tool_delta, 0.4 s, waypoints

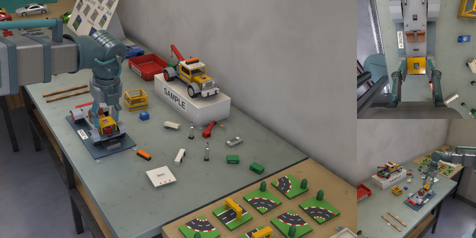R -194 538 868, -14 96 22, 85 0 53, 43. Base. Camera 620, 1 53 85, 100 -1 0

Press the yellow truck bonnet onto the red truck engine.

R499501502501500500490 B500500500
